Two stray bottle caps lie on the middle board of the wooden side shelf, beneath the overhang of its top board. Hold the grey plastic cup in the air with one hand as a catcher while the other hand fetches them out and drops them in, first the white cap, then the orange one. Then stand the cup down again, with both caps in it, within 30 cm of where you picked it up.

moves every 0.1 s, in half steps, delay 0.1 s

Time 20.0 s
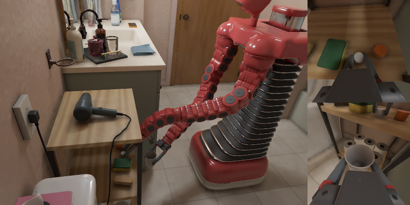C532 R505755483434550444435500576065e585699551 L468730472438577483474500597031e559668490

L569438527500522492500
L590472531501530487500e544508558
Re500500503 L599510534500536483500e539528554
L603538538500540480500e537538545
R500496500 L602548540499540482500e535534535
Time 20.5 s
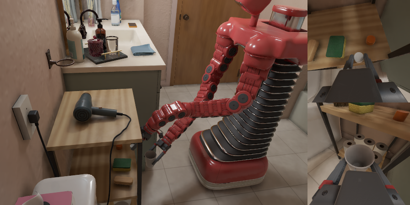C532 R505755483434550444435500576065e585700551 L483721477441581495491500600031e569669501

L596562537499536484500
R500496503 L586574533500528489500
L566574524500518492500
L547564519
L524540510
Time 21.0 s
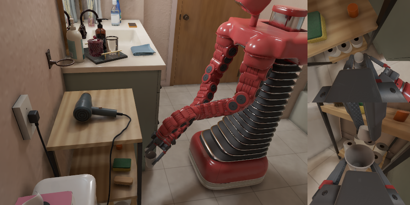C532 R505755483434550444435500576065e584699551 L504737484450586508516500599031e579679509

L511518506
hold
hold
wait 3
L501496499
hold
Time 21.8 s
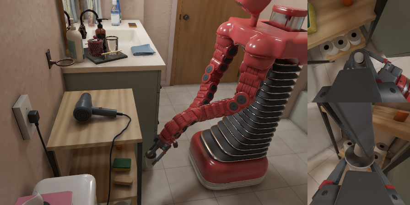C532 R505755483434550444435500576065e584699551 L506740485451587508517500599031e580681509

hold
L500498500
hold
hold
L500498500500500500527
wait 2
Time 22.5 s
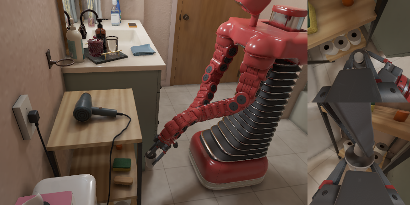C532 R505755483434550444435500576065e584699551 L506741485451587508517500599038e580681509

hold
hold
hold
L501496501
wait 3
L487478499500500503500
L472456497500500506500
L449434489501498513500
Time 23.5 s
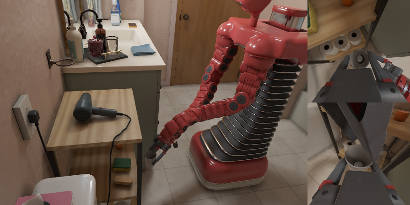C532 R505755483434550444435500576065e584699551 L506740485451587508517500599058e580680509

L432430483504496521500
L417432479506494531500
L407438483504492538500
L401448500504492541500
L398460522506492542500
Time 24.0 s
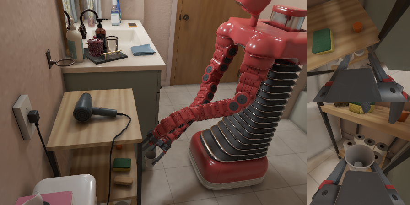C532 R505755483434550444435500576065e584699551 L488725481434575508513501599058e575676502

L395480536504494538500
L397504541503494531500
L411528529503496520500e461510443
L429542517e451498436
L446540506e445478436
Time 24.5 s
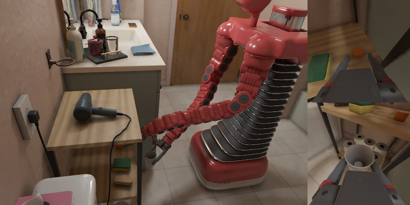C532 R505755483434550444435500576065e584699551 L465725489419558508509500600058e568677493

R501496501 L460534500e444462446
L479520496e459466465
L493506496
hold
L503498500
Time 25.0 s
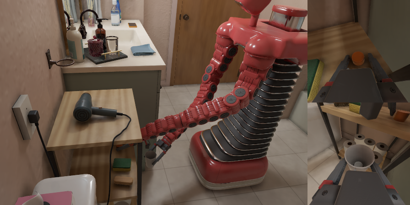C532 R505755483434550444435500576065e585699551 L458731488418557507509500600058e560672486

R500498500
hold
hold
R500496503
hold
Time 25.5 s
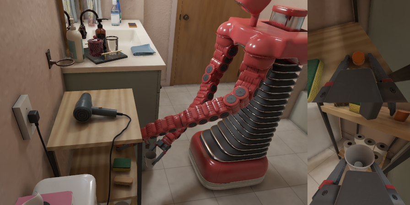C532 R505755483434550444435500576065e584699551 L458731488418557507509500600058e560672486

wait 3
L503496503
hold
hold
L504496501
hold
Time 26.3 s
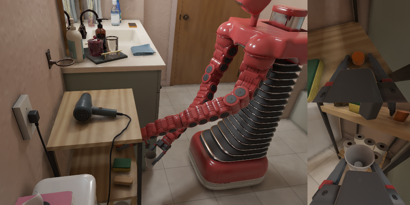C532 R505755483434550444435500576065e584699551 L458731488418557507509500600058e560672486

hold
hold
L501496501500500500460
L501496501500500500460
L501496501500500500460
L501496501500500500460
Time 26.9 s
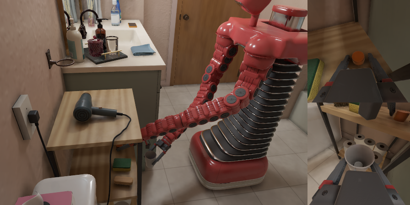C532 R505755483434550444435500576065e584699551 L459731488418557507509500600053e561672486

L501496501500500500461
hold
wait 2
L511488503
L530466504499500499500e538504513
L545450503e555512533
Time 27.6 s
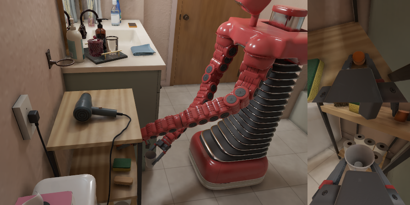C532 R505755483434550444435500576065e584699551 L459731488419558507509500600038e561672486

L558448496499502496500e556510551
R501496501 L566460493499502493500e549508569
L578476490499502487500e541500575
R503496500 L591496492497502477500
R501496501e499500501 L602514495496506467500e517494557
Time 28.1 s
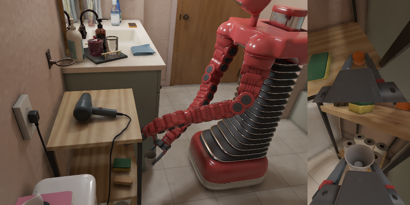C532 R505755483434550444435500576065e584700551 L472722488421561508510500600038e573675499

Re497496500 L609526499493508459500e511500542
L610528497493508456500e507510527
L603540499493508459500
L596556500494508463500
L574568500497506475500
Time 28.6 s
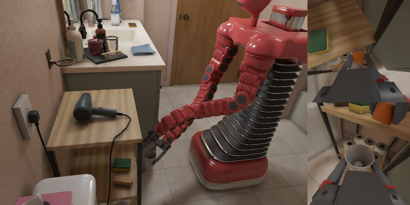C532 R505755483434550444435500576065e584699551 L498729486443582508514500599038e578677509

R503498500 L551564500
L524542501
R501496499 L511520503499502499500
hold
hold
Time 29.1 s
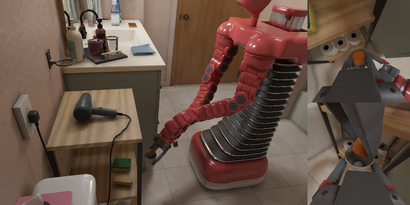C532 R505755483434550444435500576065e584699551 L506740486450586508516500599038e580681510

L500496500
hold
R501496501
L500498500
L499498499
hold
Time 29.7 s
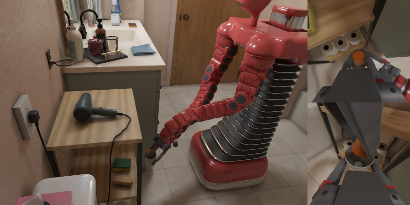C532 R505755483434550444435500576065e584699551 L506740486451587508517500599038e580681510

hold
hold
L501498501500500500521
hold
hold
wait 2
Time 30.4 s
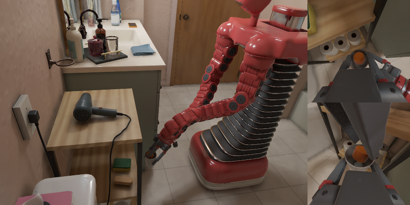C532 R505755483434550444435500576065e584699551 L506740486451587508517500599055e580681509

hold
L501494499
L503480486500502500500
L507462467500504500500
L513460436500512500500
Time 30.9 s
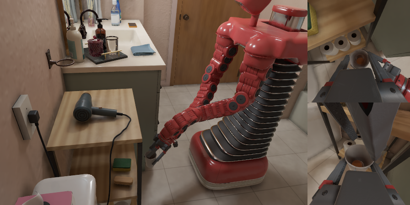C532 R505755483434550444435500576065e584699551 L506738485451587509518500598059e580681509

L516468411500520500500
L520488398500528500500
L519496397501530501500
L520502410500526500500
L517504429501522499500
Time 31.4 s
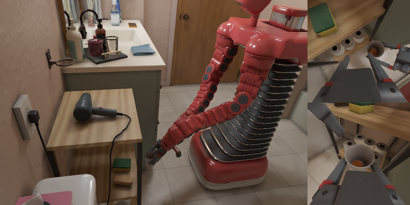C532 R505755483434550444435500576065e584699551 L510735463454587518536500593059e579678484

L510500456
L507500482
hold
hold
hold
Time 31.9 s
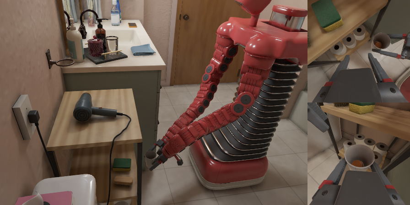C532 R505755483434550444435500576065e584699551 L512735457455587521541499591059e580677476

R497468503500506500500
R494434506500514500500
R490396510500522500500
R486374514499528501500
R486364517499530501500
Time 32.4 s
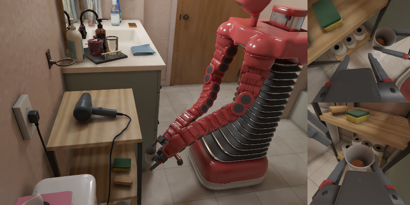C532 R504743483430550450442500581065e589697548 L512735457455587521541500591059e580677476

R486362520500532500500
R483358520501532501500
R484358518501532501500
R487360516500530503500
R489360514499526501500
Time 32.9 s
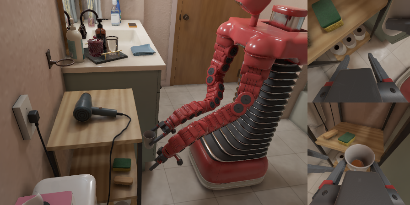C532 R501714487420550467461500592065e597686538 L512735457455587521541500591059e580677476

R489360511500520500500
R487358510500516500500
R489358508501512501500
R491358508499508501500
R491358508500506500500
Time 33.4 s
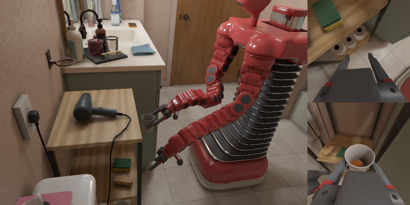C532 R499684489417550477474500597065e596671529 L512735457455587521541500591059e580677476

R491360508500506500500
R489358508499506501500
R490362510499506501500
R490362510500506500500
R489360508501506501500
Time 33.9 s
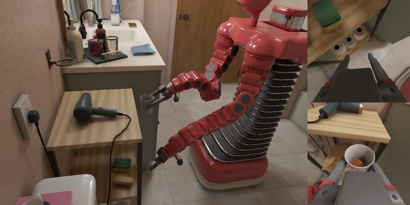C532 R496653491416550481478501598065e590652522 L512735457455587521541500591059e580677476

R483366508
R469368508499504501500
R442386504499504501500
R415412500
R393450497
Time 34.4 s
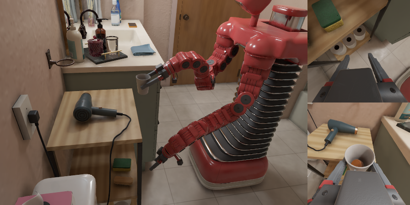C532 R489626492415550485482500598066e578630519 L512735457455587521541500591059e580677476

R380486495
R384522494497498500500
R398544491
R431554493
R460550497
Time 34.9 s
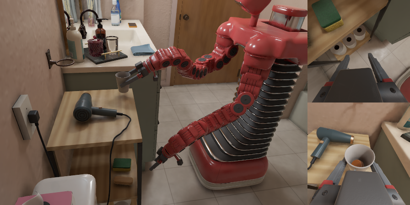C532 R462627490415550486483499599066e553619528 L512735457455587521541500591059e580677476

R486534497
hold
hold
hold
hold
hold
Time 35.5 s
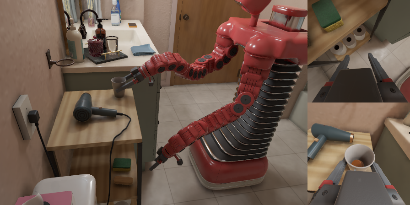C532 R460632489415550484482500598065e552622528 L512735457455587521541500591059e580677476

hold
hold
hold
R501498501500500500514
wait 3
R514490506
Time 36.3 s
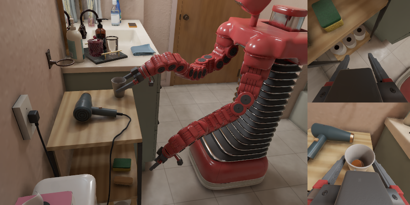C532 R460632489415550484482500598079e552622528 L512735457455587521541500591059e580677476

R537474509
R566458513
R588442514
R592444516
R581448516
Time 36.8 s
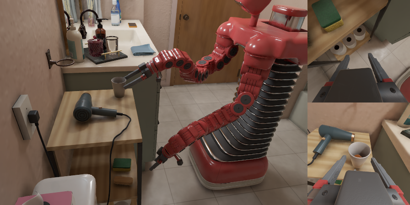C532 R474624492415550484481500598079e561623525 L512735457455587521541500591059e580677476

R557464511
R530480507
hold
R503496503
hold
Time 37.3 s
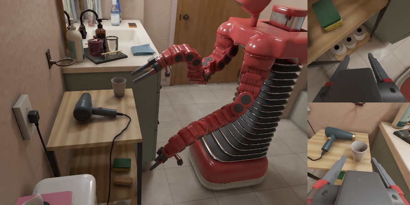C532 R481620493415550484482500598079e567622523 L512735457455587521541500591059e580677476

hold
hold
hold
hold
hold
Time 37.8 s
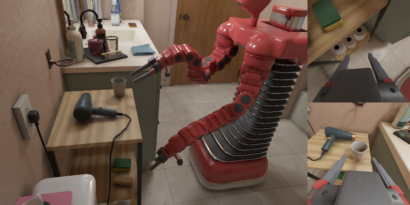C532 R481620493415550484482500598079e567622523 L512735457455587521541500591059e580677476

hold
hold
hold
hold
hold
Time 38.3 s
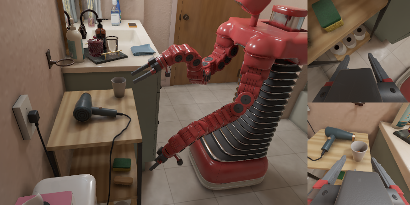C532 R481620493415550484482500598079e567622523 L512735457455587521541500591059e580677476

done
